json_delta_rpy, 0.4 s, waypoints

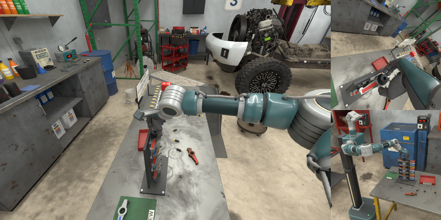R 595 38 1107, 1 -1 -100, 87 49 0, 41, tips 15 18 124, 24 75 125, 6 74 126, -10 40 66, -21 39 59. Base. Camera 143 -3 1509, 84 0 -55, 0 -100 0

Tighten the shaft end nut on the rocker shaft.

{"arm": {"position": {"x": 1.9, "y": -1.0, "z": -1.5}, "rotation": {"roll": 0.3, "pitch": 0.1, "yaw": 36.2}, "thumb": {"thumb_x": -0.1, "thumb_y": 0.2, "thumb_z": 0.0}, "index": {"index_x": 0.0, "index_y": -0.1, "index_z": 0.0}, "middle": {"middle_x": 0.0, "middle_y": -0.1, "middle_z": 0.0}, "ring": {"ring_x": -0.1, "ring_y": 0.0, "ring_z": -0.8}, "little": {"little_x": 0.7, "little_y": 0.2, "little_z": -0.4}}, "base": {"forward": -0.1, "left": 0.0, "turn_left": 0.0}}
